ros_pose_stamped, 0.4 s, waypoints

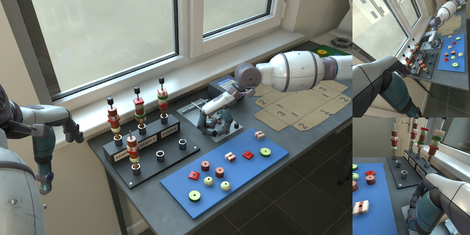R 678 -163 810, -22 27 -94, 79 62 -1, 5, tips 24 38 133, 27 72 135, 9 54 92. L 693 384 1117, 0 0 -100, -54 84 0, 119, tips 22 14 152, 30 -130 154, 6 -130 154. Base. Camera 207 548 1576, 53 -57 -62, -75 -66 -3
right_pose: {position: {x: 0.6783, y: -0.1630, z: 0.8103}, orientation: {x: -0.431, y: -0.885, z: -0.074, w: 0.158}}
right_gripper: {position: 0.0050}
right_thumb: {thumb_x: 0.0238, thumb_y: 0.0376, thumb_z: 0.1331}
right_index: {index_x: 0.0270, index_y: 0.0718, index_z: 0.1349}
right_middle: {middle_x: 0.0087, middle_y: 0.0544, middle_z: 0.0923}
left_pose: {position: {x: 0.6933, y: 0.3838, z: 1.1171}, orientation: {x: 0.280, y: -0.960, z: 0.000, w: 0.001}}
left_gripper: {position: 0.1190}
left_thumb: {thumb_x: 0.0215, thumb_y: 0.0135, thumb_z: 0.1519}
left_index: {index_x: 0.0299, index_y: -0.1297, index_z: 0.1536}
left_middle: {middle_x: 0.0058, middle_y: -0.1302, middle_z: 0.1545}
base: {forward: 0.0000, left: 0.0000, turn_left: 0.000}

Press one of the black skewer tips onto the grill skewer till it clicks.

right_pose: {position: {x: 0.6863, y: -0.1403, z: 0.8529}, orientation: {x: -0.440, y: -0.881, z: -0.076, w: 0.157}}
right_gripper: {position: 0.0000}
right_thumb: {thumb_x: 0.0277, thumb_y: 0.0652, thumb_z: 0.1195}
right_index: {index_x: 0.0323, index_y: 0.0475, index_z: 0.1193}
right_middle: {middle_x: 0.0087, middle_y: 0.0536, middle_z: 0.0853}
base: {forward: -0.0001, left: 0.0001, turn_left: 0.000}
